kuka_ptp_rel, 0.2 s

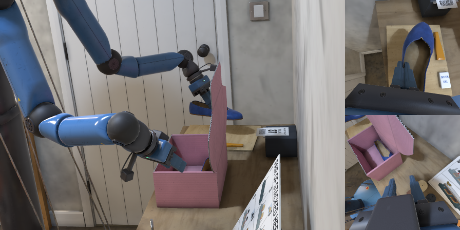R joints 31 14 89 46 -100 -81, 539 -305 224, 35 62 -70, 87 -50 -1, 36. L joints 39 17 70 28 -71 116, 546 463 108, 49 -17 -85, -33 -94 -1, 4. Torso joints 824. Base. Camera 818 -1494 801, -21 92 -34, 98 19 -10

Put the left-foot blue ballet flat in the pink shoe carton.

R: PTP_REL {A1 0.10, A2 -0.01, A3 0.01, A4 0.05, A5 -0.06, A6 -0.07}
L: PTP_REL {A1 -1.49, A2 -1.58, A3 6.53, A4 1.29, A5 -8.99, A6 -5.72}
L: GRIP(0.0)
